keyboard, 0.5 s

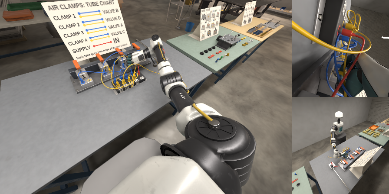R -111 437 609, -84 42 34, -40 -6 -92, 2, tips 17 34 106, 18 57 108, 7 46 62, -10 44 55, -22 42 51. Base. Camera 504, 5 82 58, 100 -6 0

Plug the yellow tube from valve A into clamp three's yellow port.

> f10 x2 thumb 1 9 -6 index 2 -8 -6
